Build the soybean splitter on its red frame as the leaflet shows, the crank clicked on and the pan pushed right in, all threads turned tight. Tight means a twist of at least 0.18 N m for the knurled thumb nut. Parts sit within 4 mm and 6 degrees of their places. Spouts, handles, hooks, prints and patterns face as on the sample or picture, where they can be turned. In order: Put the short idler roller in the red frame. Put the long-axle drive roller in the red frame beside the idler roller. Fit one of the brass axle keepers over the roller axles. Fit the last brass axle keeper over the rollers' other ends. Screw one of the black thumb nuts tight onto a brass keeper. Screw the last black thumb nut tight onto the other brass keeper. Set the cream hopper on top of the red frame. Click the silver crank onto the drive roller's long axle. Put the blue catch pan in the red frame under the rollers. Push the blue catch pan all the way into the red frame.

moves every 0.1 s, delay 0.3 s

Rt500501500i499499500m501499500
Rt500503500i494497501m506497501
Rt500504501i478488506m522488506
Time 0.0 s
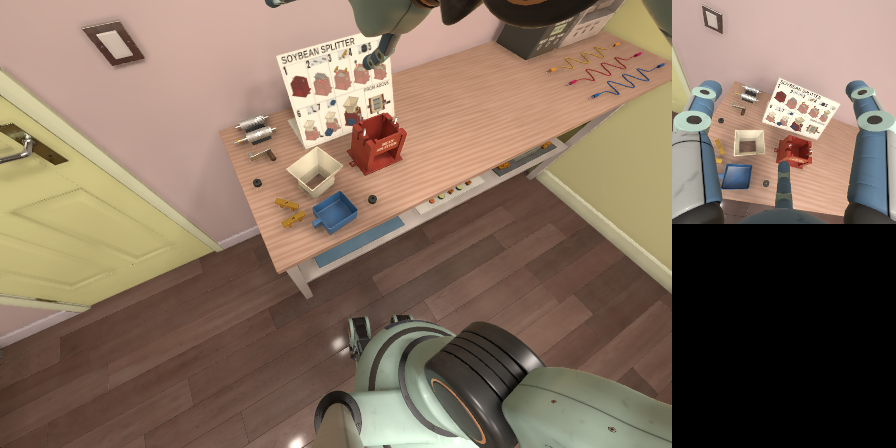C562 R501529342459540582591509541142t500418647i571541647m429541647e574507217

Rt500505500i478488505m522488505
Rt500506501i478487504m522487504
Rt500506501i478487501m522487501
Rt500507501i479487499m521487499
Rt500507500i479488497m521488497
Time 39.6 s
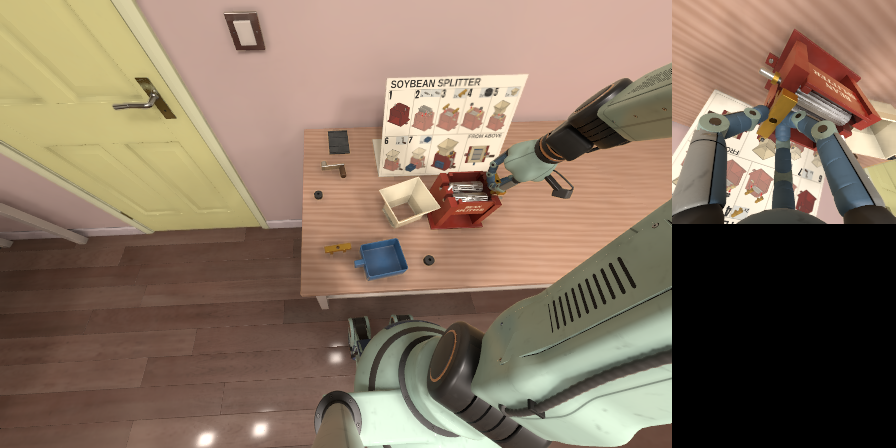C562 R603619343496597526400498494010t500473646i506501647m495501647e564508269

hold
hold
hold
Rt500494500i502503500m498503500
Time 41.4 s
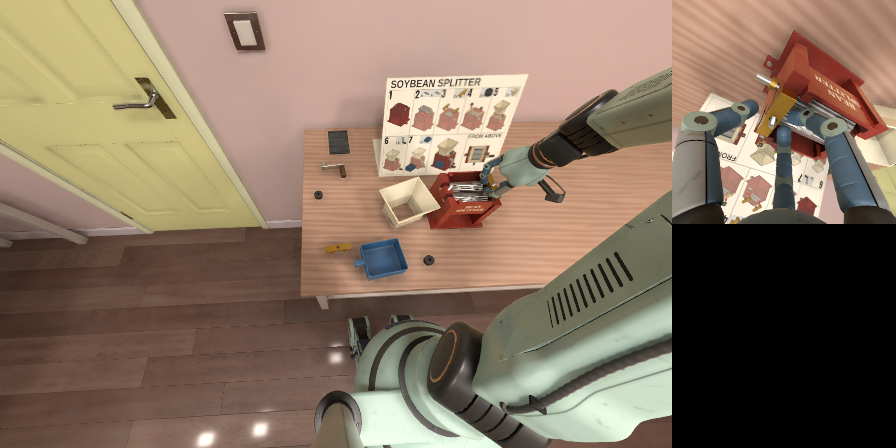C562 R603622343496597526400498494030t500459646i512507647m488507647e565509270

R478483494501510498500
R466492496501516497500
R458496498501519499500
R453497498501521503500
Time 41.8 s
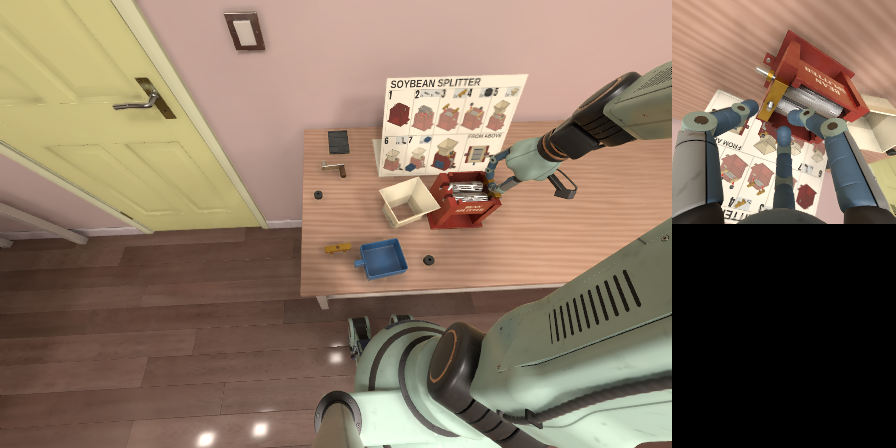C562 R600614341499596527400499500030t500459646i512507647m488507647e561507264

R448498498502523508500
R446498498502524511500
R452498497501521510500
R460498498500518509500
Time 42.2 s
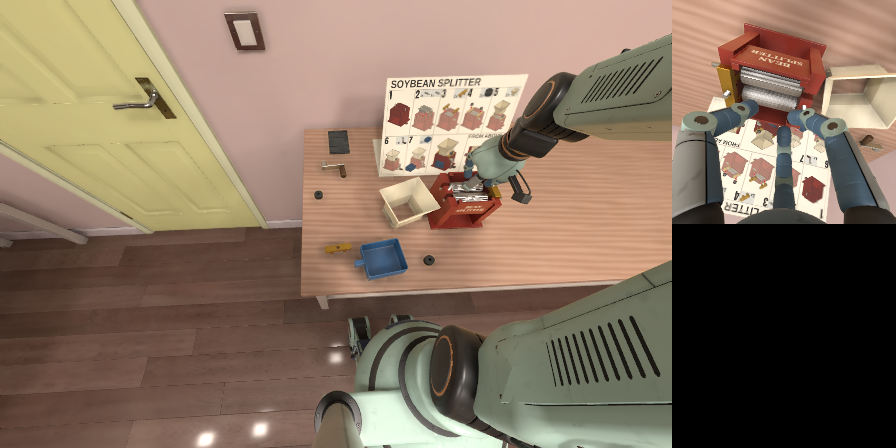C562 R581612339507596527404498529030t500459646i512507647m488507647e554504254

R471499499500513507500
R483500499500507505500
R492500500500504503500
R498500500
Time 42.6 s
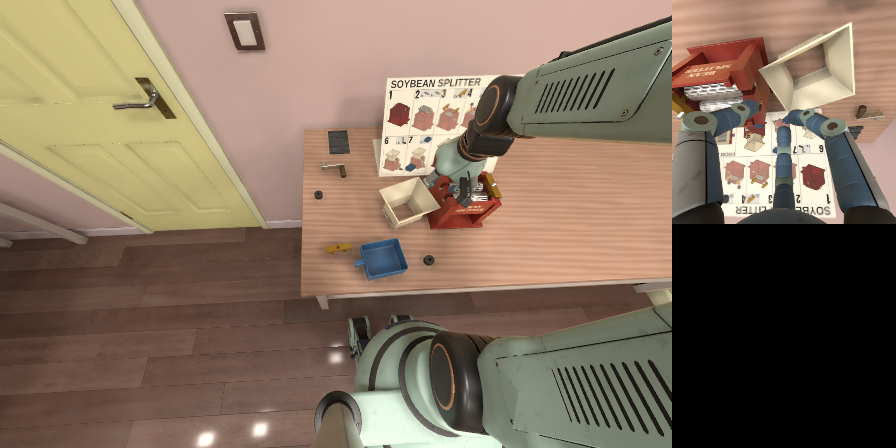C562 R561611338502596527418486556030t500459646i512507647m488507647e552503248

hold
hold
B499501500
B492505500
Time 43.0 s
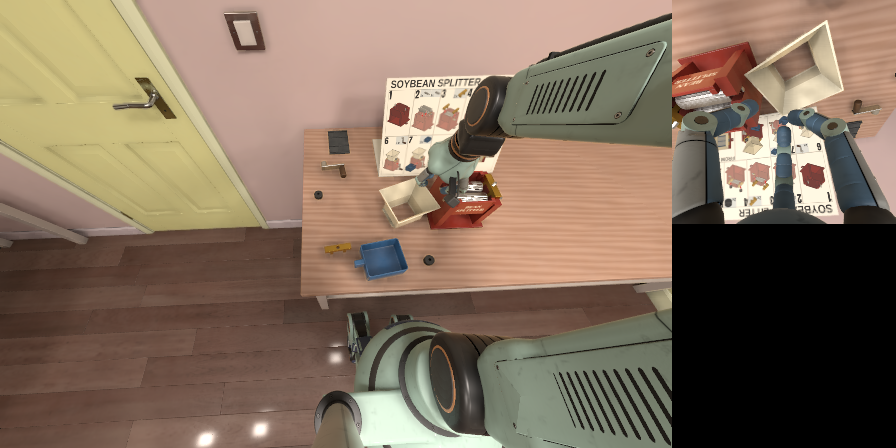C562 R558611338501596527422484560030t500459646i512507647m488507647e552503248

B479513499
B467521499
B460525499
B459526499
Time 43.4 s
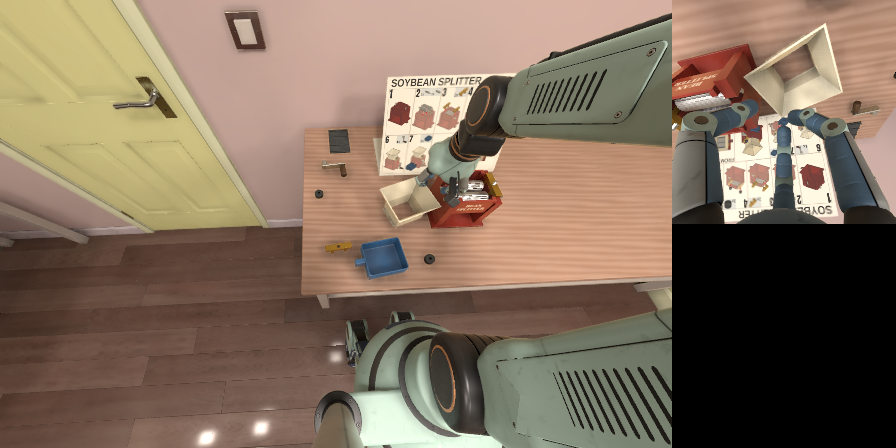C563 R558612337500596527422484560030t500459646i512507647m488507647e552503247

B466522499
B477515500
B490506500
hold
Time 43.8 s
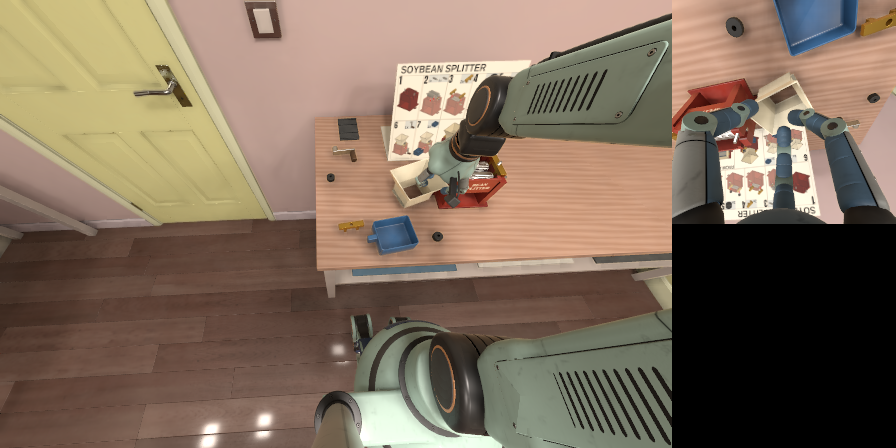C562 R558611338501596528422483560030t500459646i512507647m488507647e554503251

hold
hold
hold
hold
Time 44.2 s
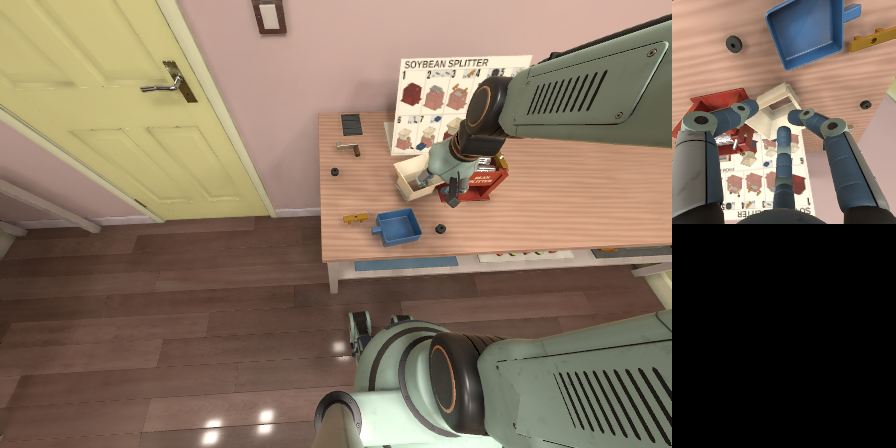C562 R558611338501596528422483560030t500459646i512507647m488507647e552503247

hold
hold
R495503500500502500500
R487506499499506501500
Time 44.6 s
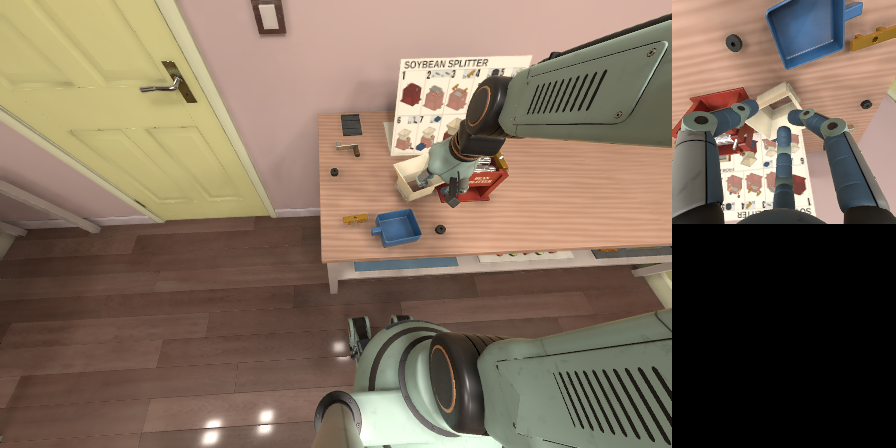C562 R558611338501596527422483560030t500459646i512507647m488507647e552503248

R476512499498511502500
R467518499498515503500
R459522499497518504500
R454524499497521503500
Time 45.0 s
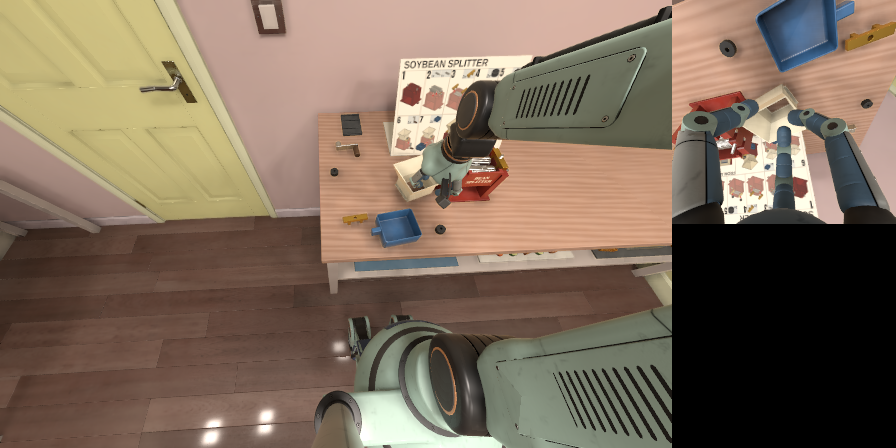C562 R554613338502596526426483565030t500459646i512507647m488507647e552503249

R451525499496523501500
R452524499495522498500
R454524499494522494500
R457522500493521491500
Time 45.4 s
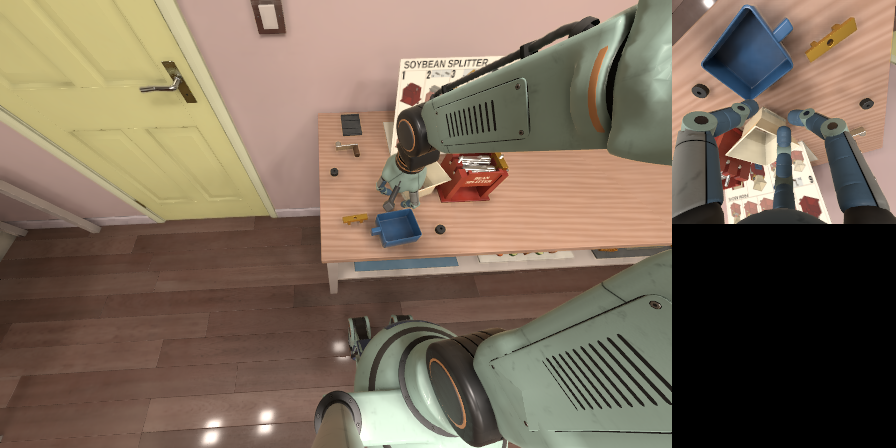C562 R536623337506598521448485584030t500459646i512507647m488507647e551505258

R468516500495516492500
R481510500497510494500
R492504499
hold
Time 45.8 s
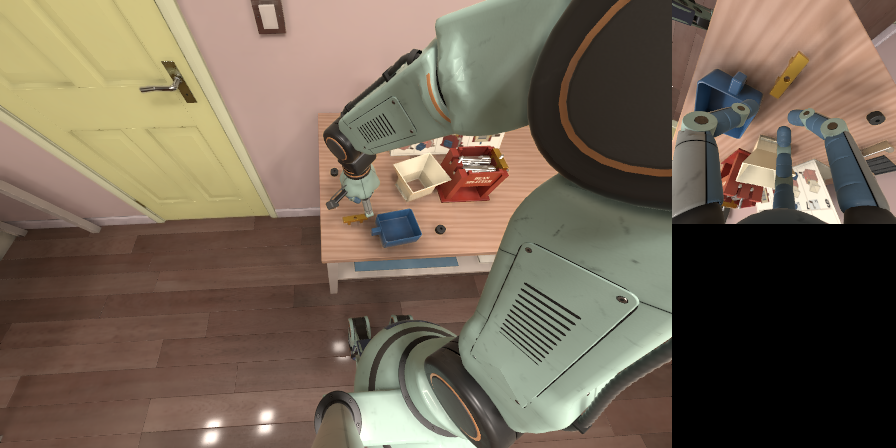C562 R517633336521597508476497597030t500459646i512507647m488507647e540511275

R501500500500500500500
hold
hold
R499505500
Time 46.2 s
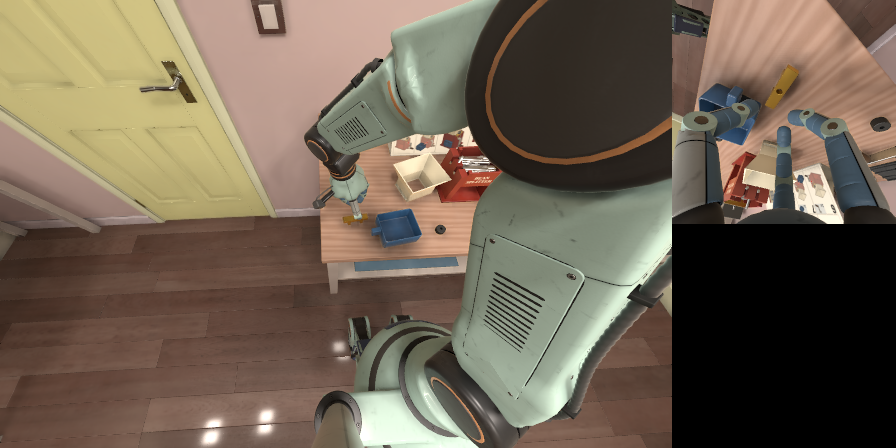C562 R514634336526597505482500598030t500459646i512507647m488507647e534515280

R499511500
R499518500499500500500
R499523499
R499522499
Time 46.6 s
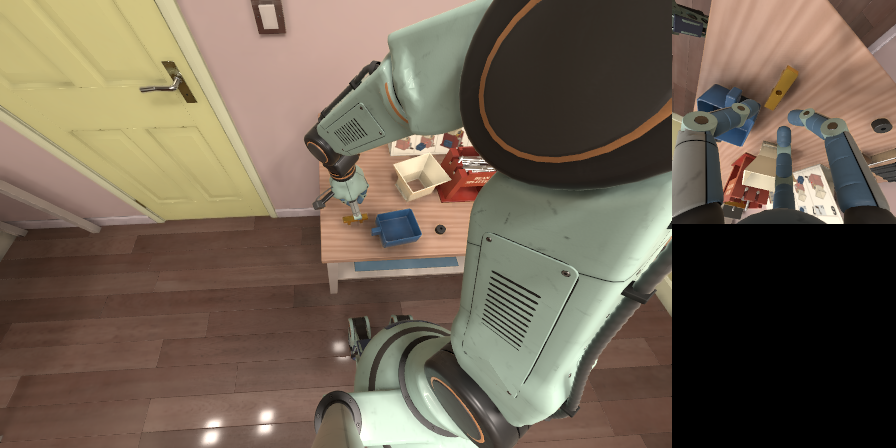C562 R514636336526596505482500598030t500459646i512507647m488507647e534515280

R500518500
R500514500
R500510500
R500505500
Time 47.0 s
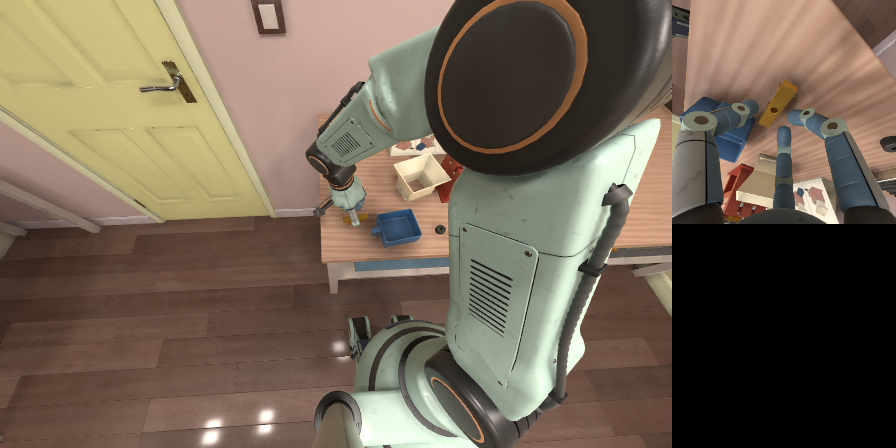C562 R513645335526596504482501598030t500459646i512507647m488507647e531519285

hold
R500500500
hold
Rt500504500i495497499m505497499
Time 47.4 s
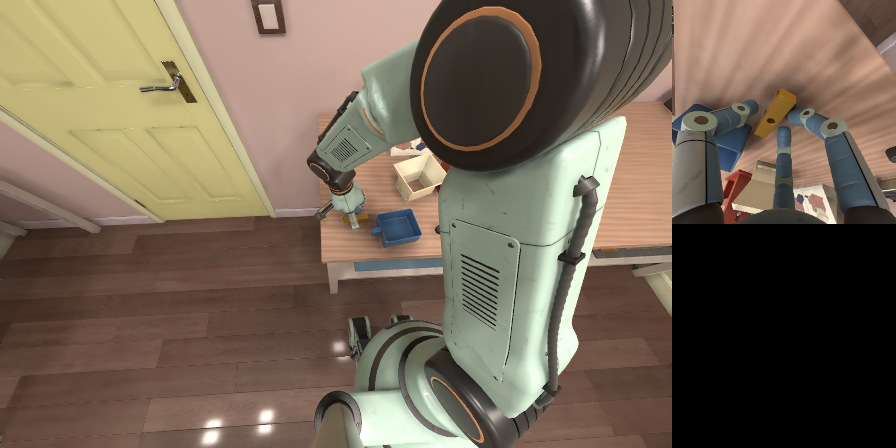C562 R513649335526597504482501598030t500459646i512507647m488507647e529521288

hold
Rt500504500i495497499m505497499
Rt500505500i496498500m504497500
Ri496498500m504498500
Rt500505500m504498500
Rt500505500
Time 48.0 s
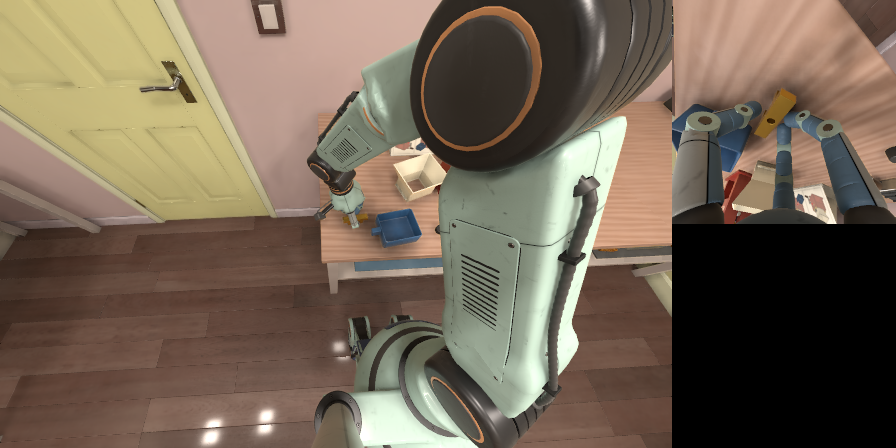C562 R513649335526597504482501598020t500463646i507504646m492504646e529521288

Rt500505500
Rt500505500
Rt500502500i493497497m507497497
Rt500505498i489494494m511494494
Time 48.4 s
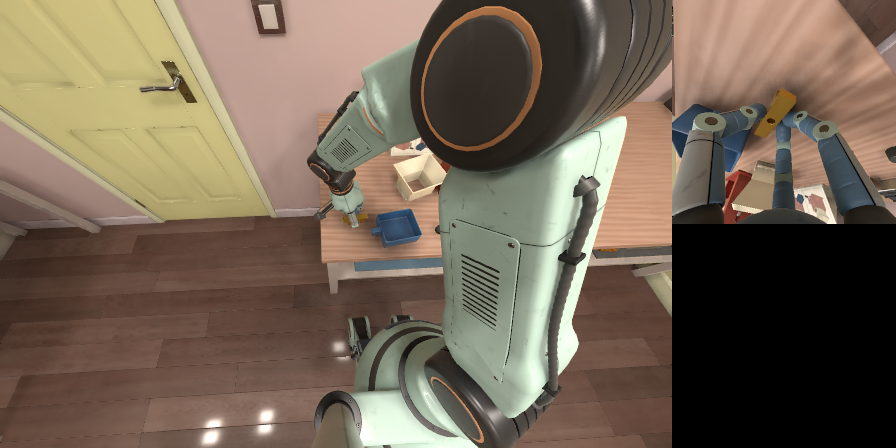C562 R513649335526597504482501598014t500469646i507503648m494503648e529521288

Rt500508496i484492490m516492490
hold
Rt500509497m516493490
Ri484493491
hold
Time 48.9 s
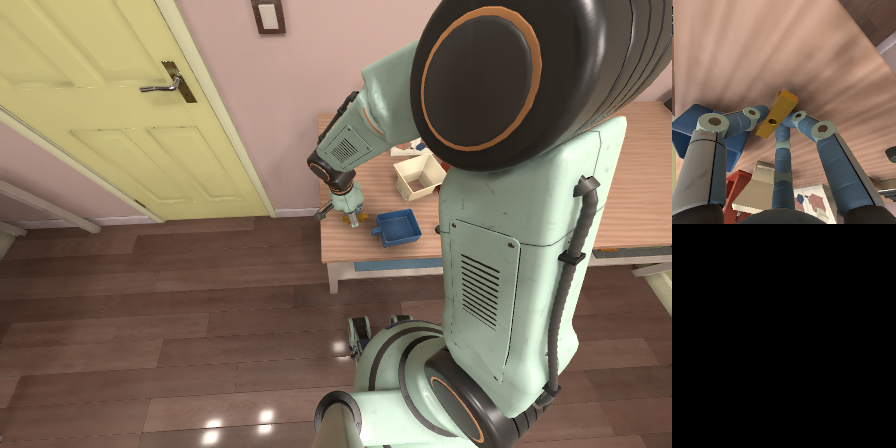C562 R513649335526597504482501598011t500472646i506501647m495501647e529521288

hold
R500493500
R501485502500499501500
R505476509501495504500
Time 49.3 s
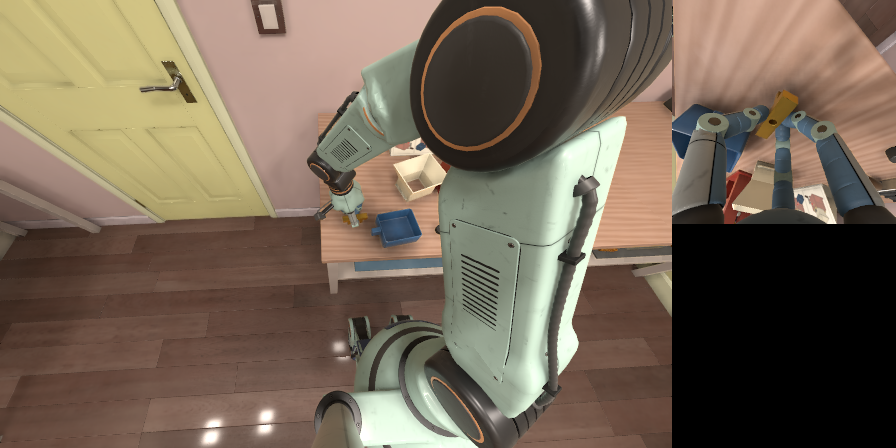C562 R513649335526597504482501598010t500472646i506501647m495501647e529521288

R512468518503490507500
R524465524504484508500
R534466527504478506500
R541468526503475503500
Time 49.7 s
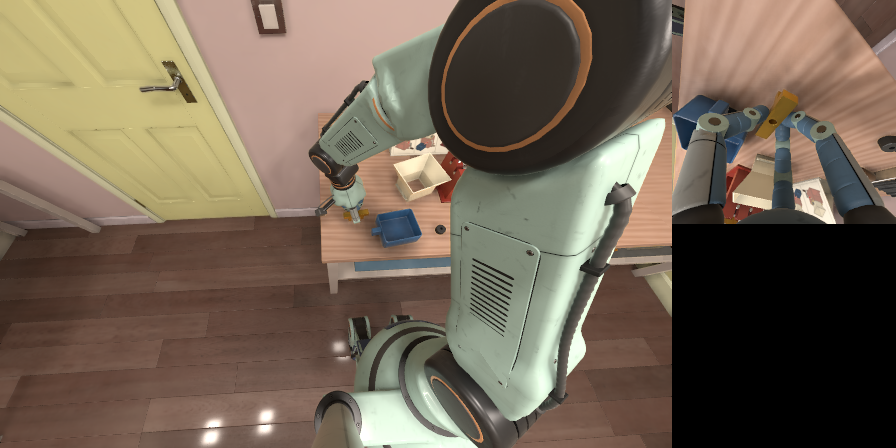C562 R514643337523597506478499598010t500472646i506501647m495501647e533518284

R543470522502474500500
R544472520501474498500
R546472520501474497500
R547473519501473496500
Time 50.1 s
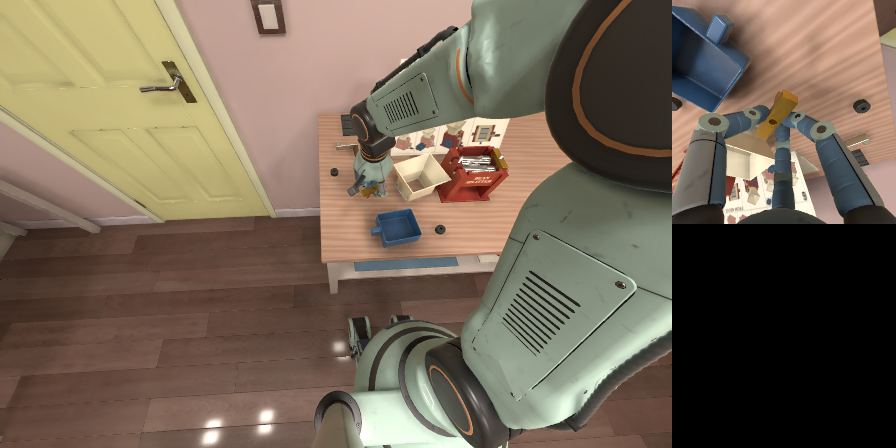C562 R527628349510598516451491586010t500472646i506501647m495501647e544511276

R547474519502473495500
R548476517502473495500
R549480515501473495500
R551486513501473495500
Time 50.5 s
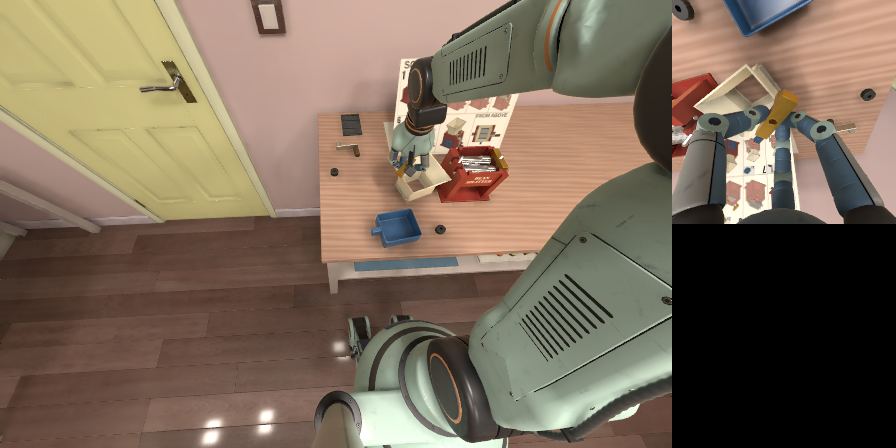C562 R547616358505598520421492560010t500472646i506501647m495501647e551509271

R550493511501474495500
R547502506501477496500
R539511501501481497500
R527512498501487498500
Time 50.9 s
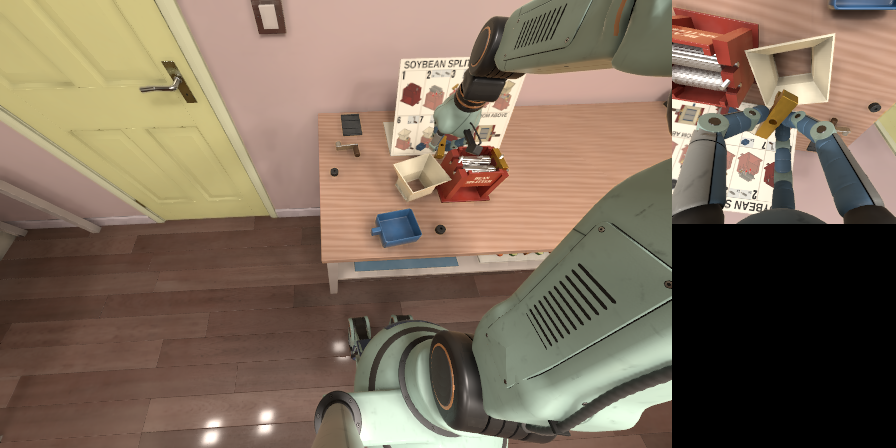C562 R569607365502597524403496524010t500472646i506501647m495501647e556509272

R515510497500493499500
R506506498
R501502499
R500499499500500499500
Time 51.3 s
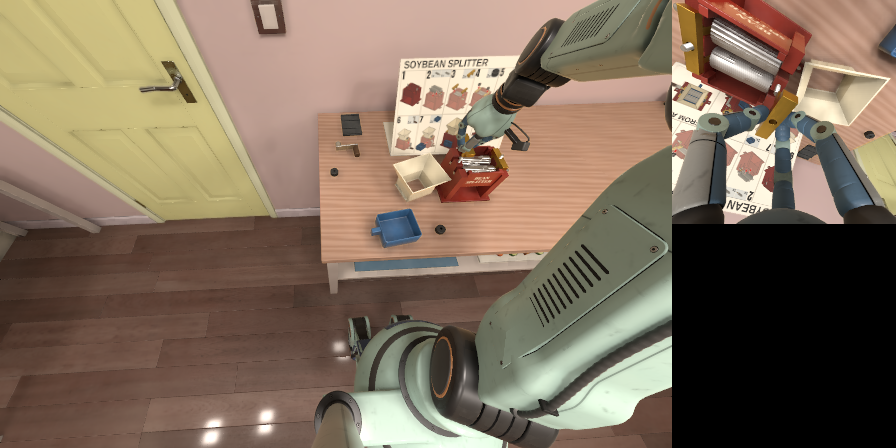C562 R586610367498597526400499496010t500472646i506501647m495501647e561511276

R500499500
hold
hold
hold
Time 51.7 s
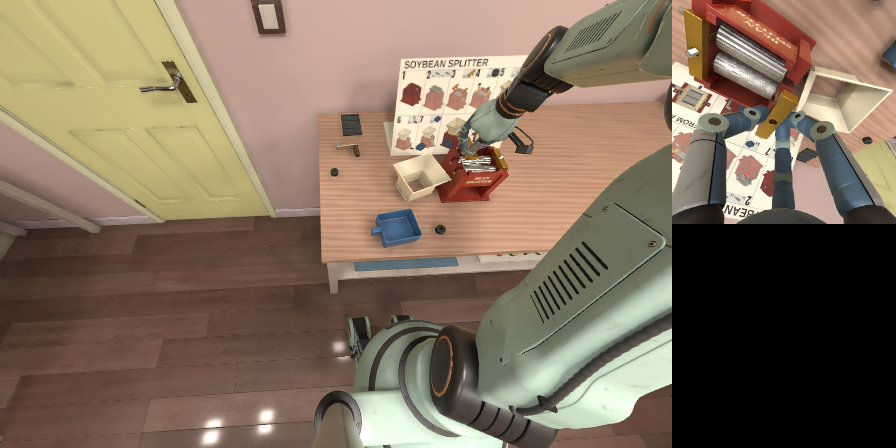C562 R587612366498597525400500493010t500472646i506501647m495501647e562512277

R498505499499499502500
R497510498499498504500
R498514499
R499516499
R500515499
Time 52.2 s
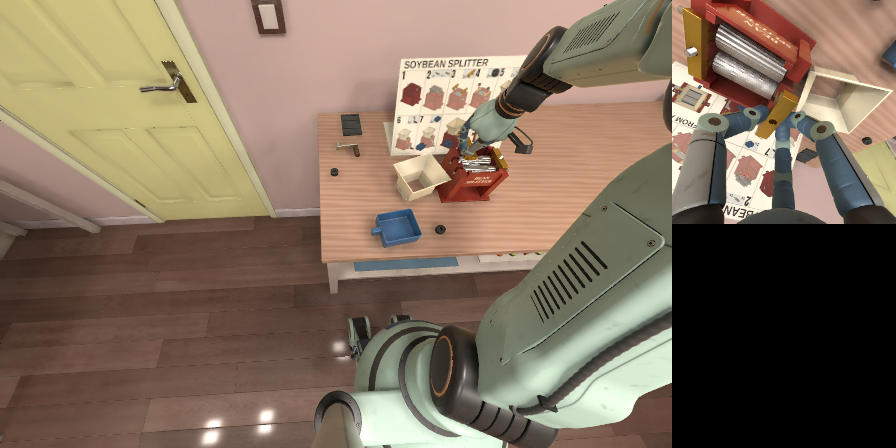C562 R587613366497597525400499493010t500472646i506501647m495501647e562512278

R500512500
R500510500
R500509500
R500505500
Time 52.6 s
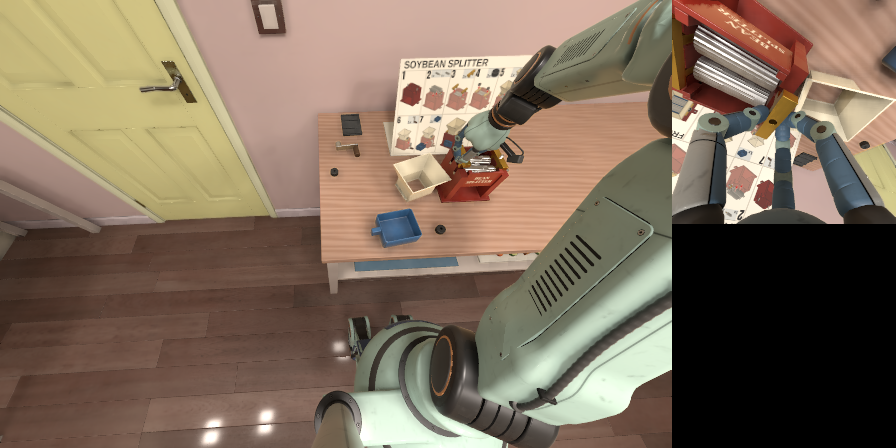C562 R586619365494597524400496491010t500472646i506501648m495501647e563513280

hold
hold
Rt500493500i502503500m498503500
Rt500494500
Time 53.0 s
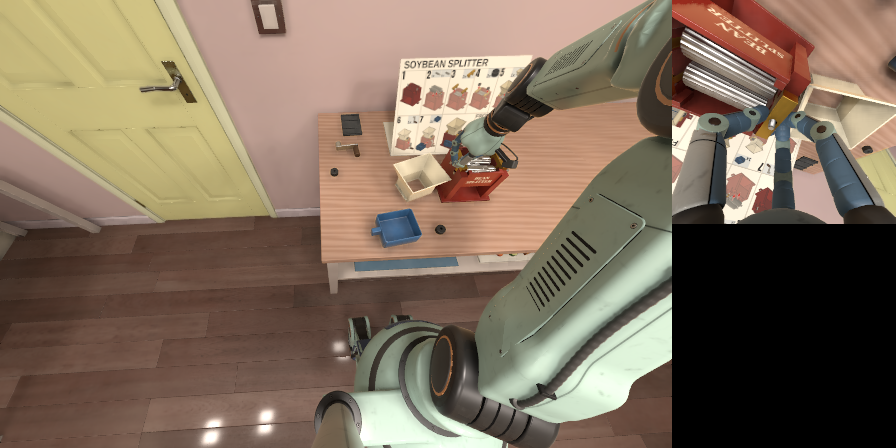C562 R586623366494597524400496492010t500472646i506501648m495501647e564514282

Rt500494500i502503500m498503500
Rt500493500i502503500m498503500
Rt500493501i502502500m497502500
Rt500494501i503502500m497502500
Ri503502500m497502500
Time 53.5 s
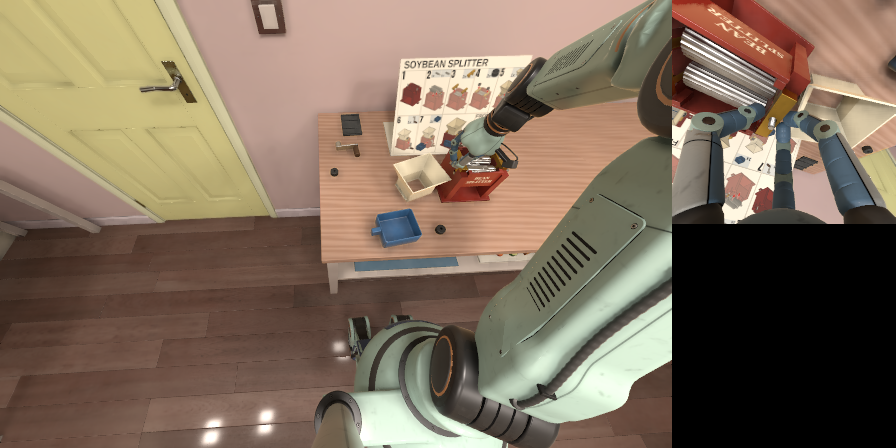C562 R586623366494597524400496492017t500467646i508504648m493504647e564514282

Ri503502500m497502500
hold
Ri501500499m499500499
Ri500500499
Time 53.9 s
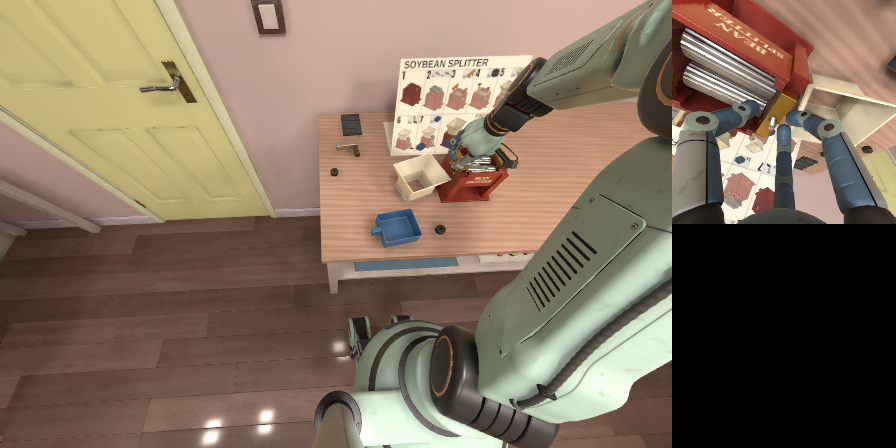C562 R586623366495597524400496492027t500460647i510506647m490506647e564514282

hold
R500499500t500511500i513508500m487508500
R500494498i514508500m486508500
R500487497500499500500
R495480496501496498500
R486477497502492495500
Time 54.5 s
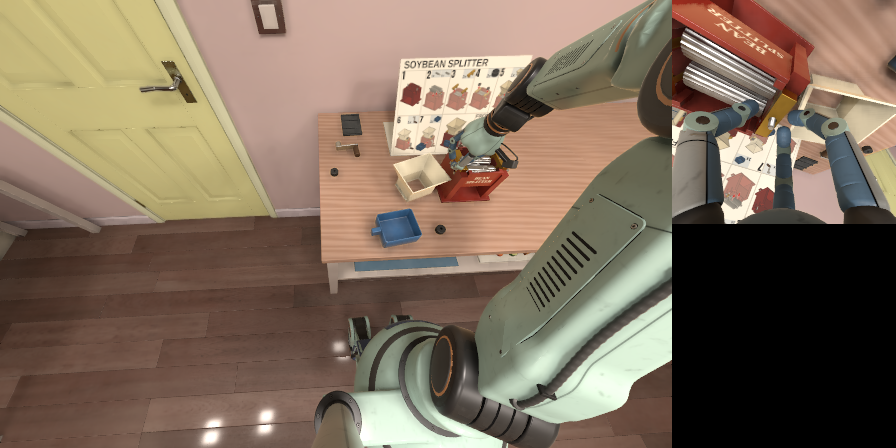C562 R586623366495597524400496492031t500461647i514508647m486508646e564514282

R468485501504485491500
R452496507505477489500
R445505510504474490500
R444510511503475492500
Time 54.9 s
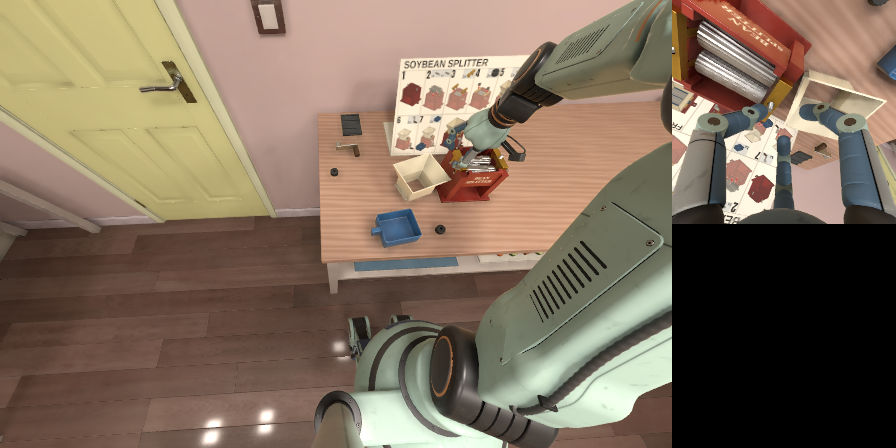C562 R584615364496597526401500485043t500470647i525514647m475514646e561511276

R444513511502475494500
R443514511501475495500
R443516511501475495500
R443516511501475496500
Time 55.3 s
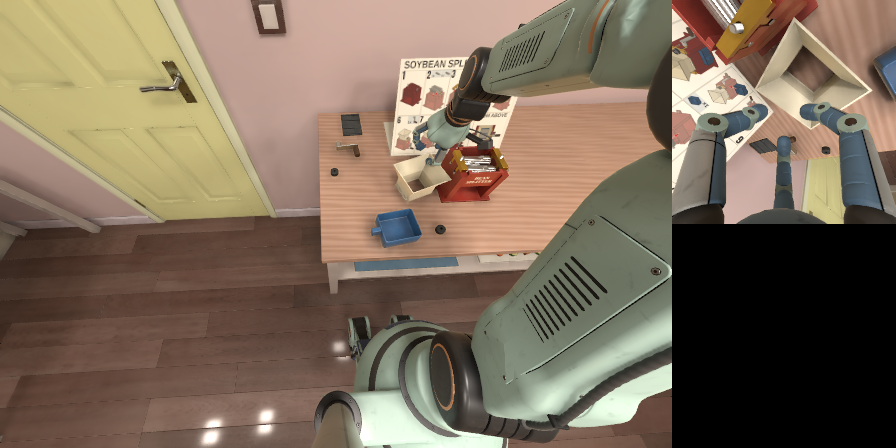C562 R561616368501595531414517452043t500470647i526515647m474514646e554510275

R444517511499476496500
R445518511496477496500
R445520512493477495500
R446520512490479494500
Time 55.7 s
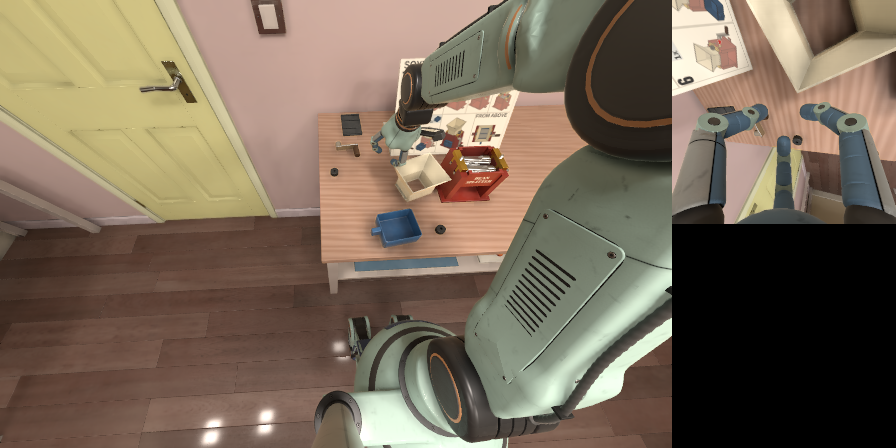C562 R536623372496595532440524423043t500470647i526515647m474515646e548513281

R451520510486482494500
R459519509484485495500
R473514507487490497500
R485509504492494498500
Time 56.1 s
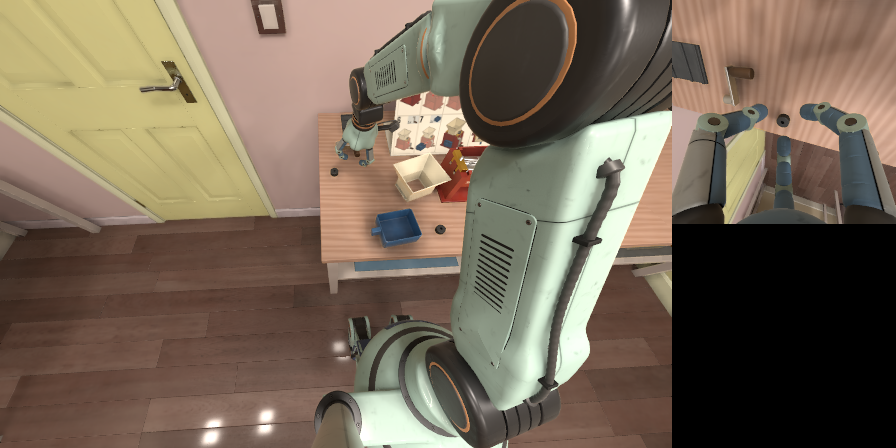C562 R511631377496598520472518406043t500470647i526515647m474515646e538523294

R493504501496498499500
hold
hold
hold
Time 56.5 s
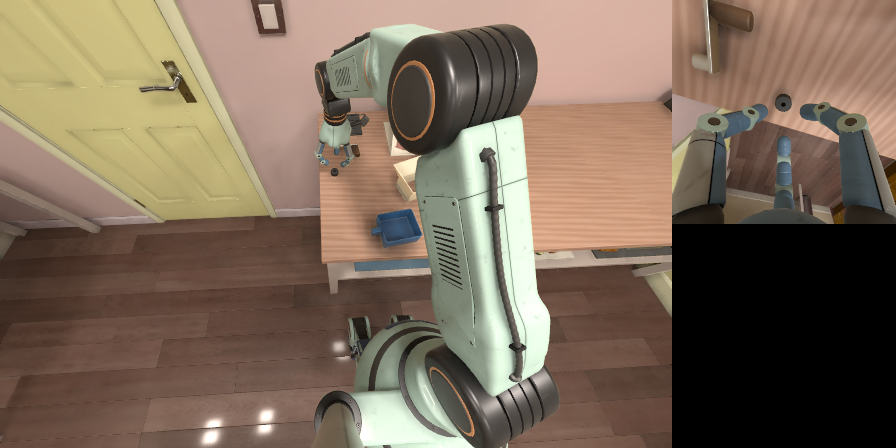C563 R498638379500600501489501401043t500470647i526515647m474514646e529537306

hold
R501508500
R502517501
R502523501501500501500
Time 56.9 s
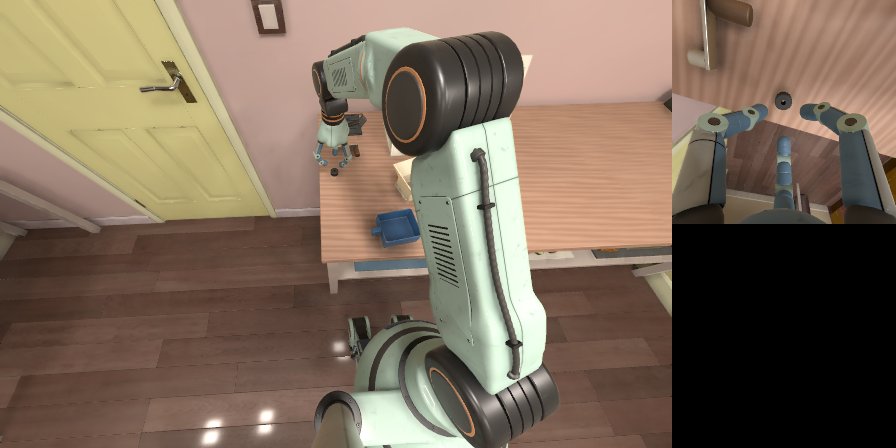C562 R498638379501600499489499401043t500470647i526515647m474514646e529538307

R501525501
R500522501
R500517500
R500508500
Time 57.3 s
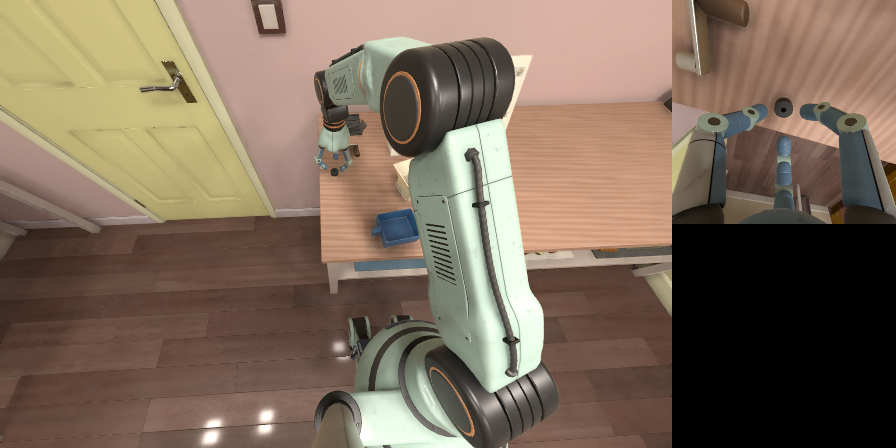C562 R498644379500600500489500401043t500470647i526515647m474514646e528540309

hold
R500500500
hold
Rt500506500i496498500m504498500
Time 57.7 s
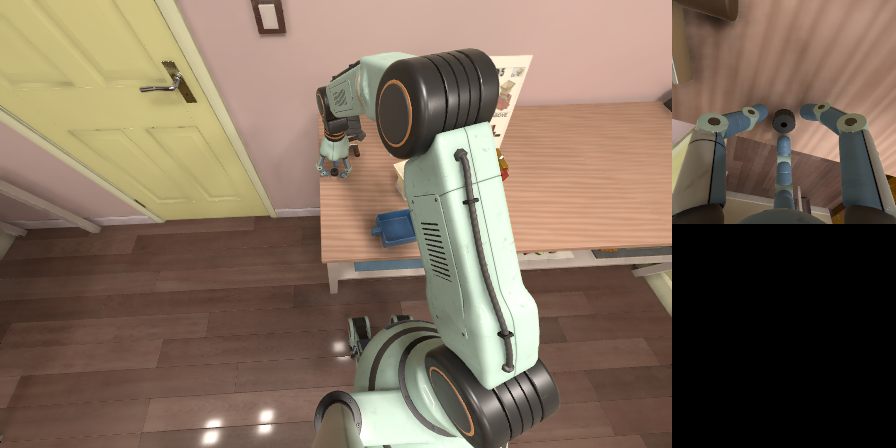C562 R499651379500600500489500401043t500470647i526515647m474514646e528543311

hold
Rt500506500i496498500m504498500
Rt500506500i496498500m504498500
Rt500505500i496498500m504498500
Rt500506500i496498500m504498500
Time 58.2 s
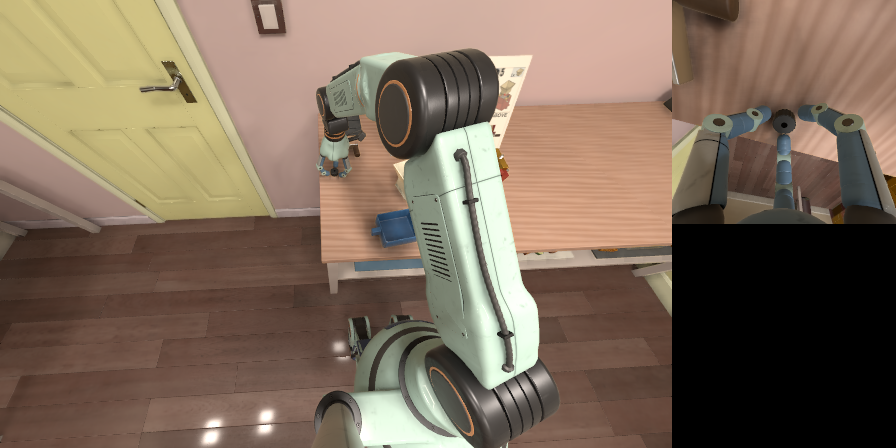C562 R498651380500600500489500401035t500475647i523513647m477513646e528543311

Rt500506500i496497500m504498500
Rt500501500i496497500m502499500
Rt500503498i496498498m504497498
Rt500508496i490494495m510493495
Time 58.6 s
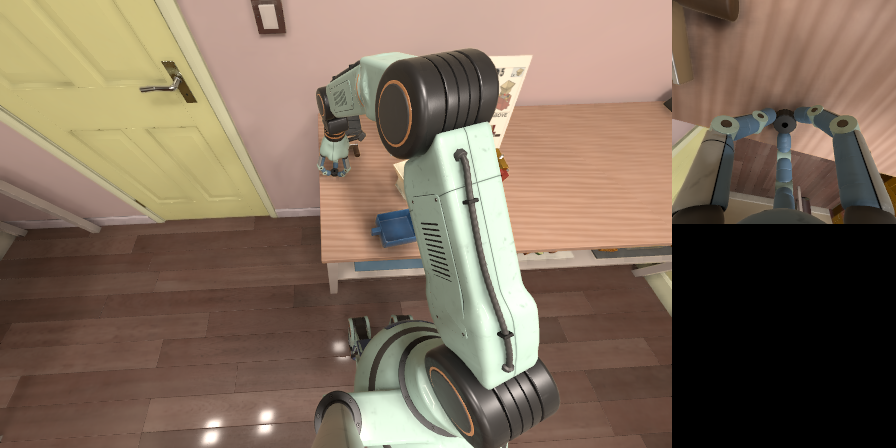C562 R498651380500600500489500401026t500481647i519511647m481511647e528543311

Rt500514493i485492491m516491491
Rt500514493i484491491m516490491
hold
Rt500513494
